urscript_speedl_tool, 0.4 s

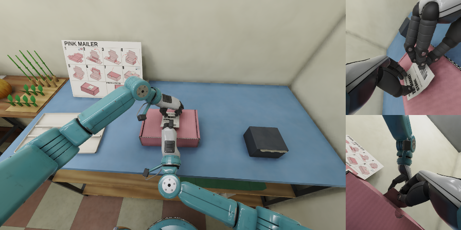R -16 466 331, 3 46 89, 2 -89 46, 0, tips 15 42 123, 20 52 125, 5 52 125. L -7 479 410, 1 97 26, -99 5 -13, 30, tips 15 -25 125, 21 -69 125, 4 -70 125. Base. Head 0 50. Camera 574, 0 76 64, 100 0 0

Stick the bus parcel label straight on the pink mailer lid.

speedl(in_tool([0.001, -0.001, 0.000, 0.00, 0.00, 0.00]), a=5) # right
rq_move(255) # right
set_thumb([0.000, 0.000, 0.000]) # right
set_index([0.000, 0.000, 0.000]) # right
set_middle([0.000, 0.000, 0.000]) # right
speedl(in_tool([0.004, 0.001, 0.015, 0.00, 0.00, 0.00]), a=5) # left
rq_move(176) # left
set_thumb([0.000, 0.000, 0.000]) # left
set_index([0.000, 0.000, 0.000]) # left
set_middle([0.000, 0.000, 0.000]) # left
set_base([0.000, 0.000, 0.000])
set_head([0.00, 0.00])
